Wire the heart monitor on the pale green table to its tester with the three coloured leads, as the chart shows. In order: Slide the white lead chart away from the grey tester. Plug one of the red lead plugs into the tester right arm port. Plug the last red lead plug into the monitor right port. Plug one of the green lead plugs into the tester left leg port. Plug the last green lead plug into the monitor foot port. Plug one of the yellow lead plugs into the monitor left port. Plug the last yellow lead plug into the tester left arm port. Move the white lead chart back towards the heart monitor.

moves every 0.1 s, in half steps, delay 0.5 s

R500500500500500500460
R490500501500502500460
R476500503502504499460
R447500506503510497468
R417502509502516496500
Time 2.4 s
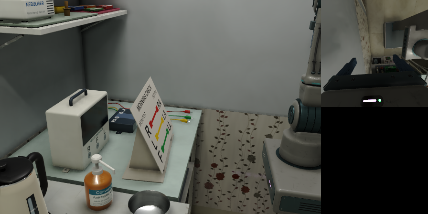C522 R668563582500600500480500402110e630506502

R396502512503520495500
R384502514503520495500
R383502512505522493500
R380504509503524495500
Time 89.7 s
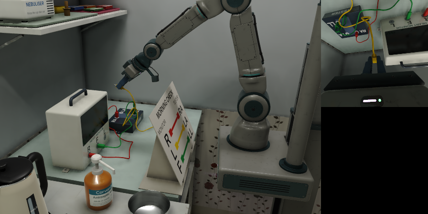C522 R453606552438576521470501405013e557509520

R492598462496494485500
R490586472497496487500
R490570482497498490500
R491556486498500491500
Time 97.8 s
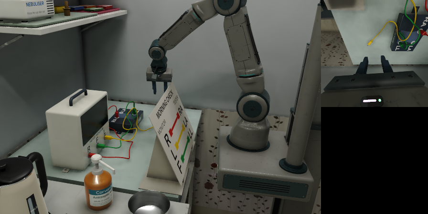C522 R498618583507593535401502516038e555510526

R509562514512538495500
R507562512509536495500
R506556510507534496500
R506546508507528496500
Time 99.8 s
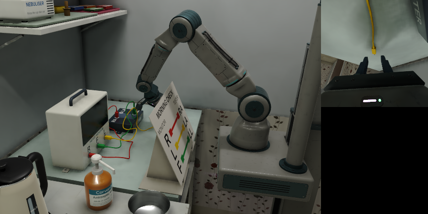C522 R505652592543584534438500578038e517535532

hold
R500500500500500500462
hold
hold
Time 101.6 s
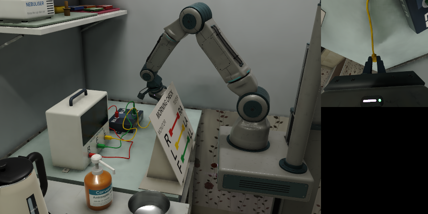C522 R504640595533591525436501577013e528526536

R438436516472496529500e516508544
R436448514472496529500
R436456514472496529500
R435466513473496530500
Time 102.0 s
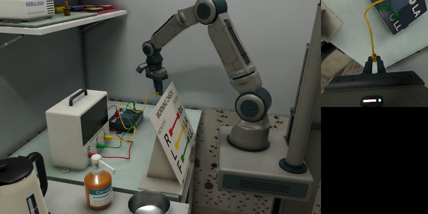C522 R493619598511599506433503575013e544519541

R435476510473496530500
R435490507472496529500
R431502505472496529500
R430518504470496530500
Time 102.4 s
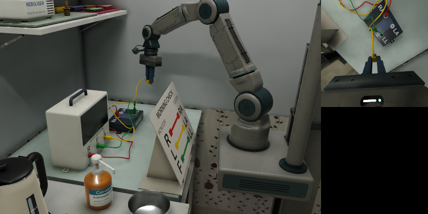C522 R482608601494599489431504572013e545520548

R430530501472496532500
R433548498473498530500
R438566494472498529500
R451582491473496527500
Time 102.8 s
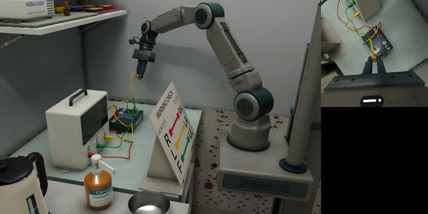C522 R469604602476592470428504569013e544526558

R464592491476496525500
R478588490483498520500
R490578488486500514500
R495564488491500511500
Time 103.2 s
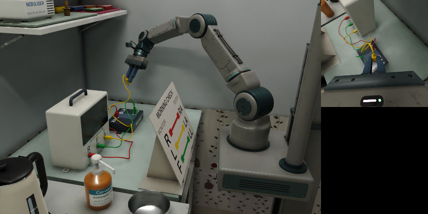C522 R455611602460578452425502567013e540538570

R498550491492498509500
R498534494
R500520497497500503500
R500508497
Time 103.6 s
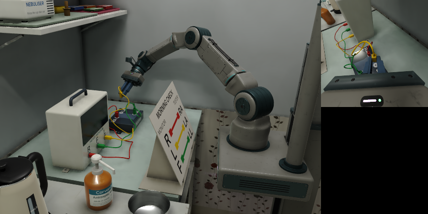C522 R449628600450563440424501564013e537552581

hold
R500500500
hold
hold
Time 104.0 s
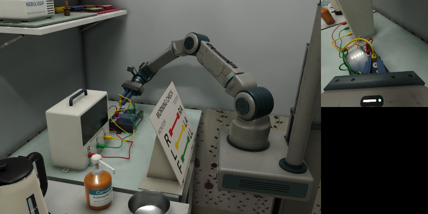C522 R448637599447557437423500564013e537560585

R500504500
R501508502498500501500
R501510502
R503510503498500501500
R500510503
R501512504498500501500
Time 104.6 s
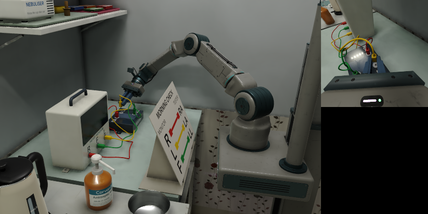C522 R448638599447557437423500564013e537560585

R500512503
R501512502
R500512500
R500512500
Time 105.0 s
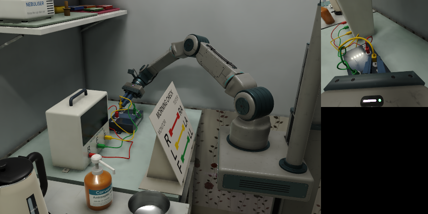C522 R449640599447556436423500564013e537562586

R500512500
R500514500
R500516500
R500518500
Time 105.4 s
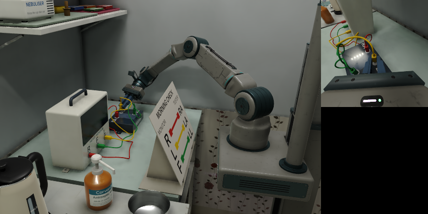C522 R449643600447555436423500564013e536564587

R500518500
R500520500
R500524500
R500528500
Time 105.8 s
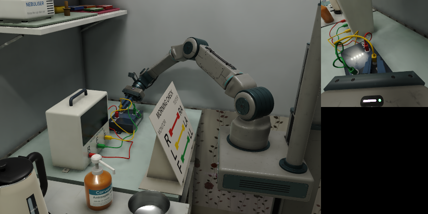C522 R448644599446554435423500564013e536565588

hold
R500522500
hold
hold
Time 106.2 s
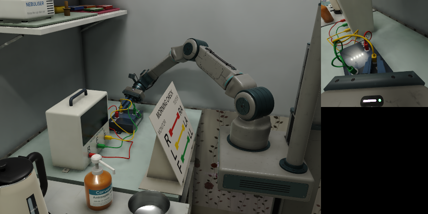C522 R449646599446554435423500564013e536567588

R500508500
R500498500
R500494500
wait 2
R500500500
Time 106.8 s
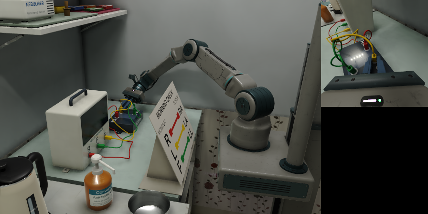C522 R449646599446553435423500564013e536568589

hold
hold
hold
hold
